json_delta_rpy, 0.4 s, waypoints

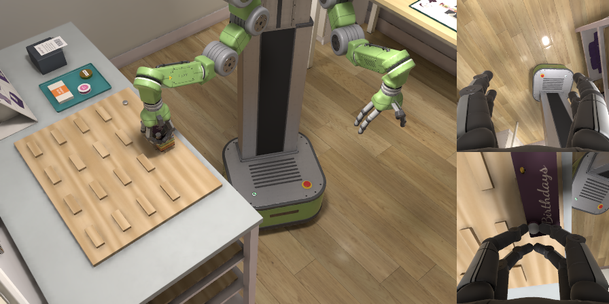R 286 -500 84, 0 0 -100, -29 96 0, 15, tips 18 -14 146, 18 17 146, -18 8 144, -18 -7 143. L 395 235 98, 0 0 -100, 0 -100 0, 126, tips 18 74 147, 18 -74 147, -18 -74 147, -18 74 147. Base. Camera 1410 -466 1285, -64 11 -76, 20 98 -2

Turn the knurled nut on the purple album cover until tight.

{"right": {"position": {"x": -4.1, "y": -16.3, "z": 0.2}, "rotation": {"roll": -0.5, "pitch": -0.3, "yaw": -52.4}, "grip": 0.00, "thumb": {"thumb_x": 0.0, "thumb_y": 5.0, "thumb_z": -2.0}, "index": {"index_x": 0.0, "index_y": -7.5, "index_z": -2.4}, "middle": {"middle_x": 0.0, "middle_y": -0.1, "middle_z": -0.4}, "ring": {"ring_x": 0.0, "ring_y": 0.5, "ring_z": -0.3}}, "left": {"position": {"x": -0.1, "y": -0.1, "z": 0.0}}}
